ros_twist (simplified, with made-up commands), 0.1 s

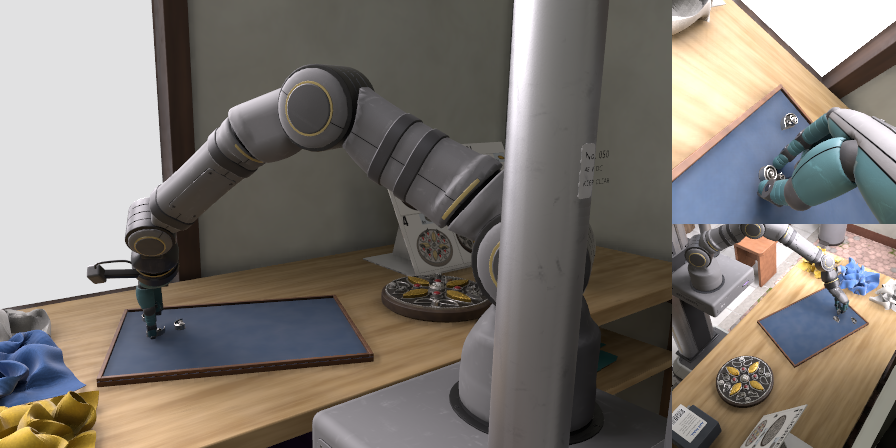R 602 212 21, 3 0 -100, 94 -33 3, 8, tips 13 25 105, 13 53 106, 5 37 62. Base. Camera -282 471 373, 80 -56 -21, -57 -82 0

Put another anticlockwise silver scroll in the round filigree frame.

twist: {linear: {x: 0.000, y: 0.000, z: 0.000}, angular: {x: 0.00, y: 0.00, z: 0.00}}
gripper: {position: 0.000}
thumb: {thumb_x: 0.000, thumb_y: 0.011, thumb_z: 0.000}
index: {index_x: 0.000, index_y: 0.000, index_z: 0.000}
middle: {middle_x: 0.001, middle_y: -0.001, middle_z: -0.016}
cmd_vel: {linear: {x: 0.000, y: 0.000}, angular: {z: 0.00}}
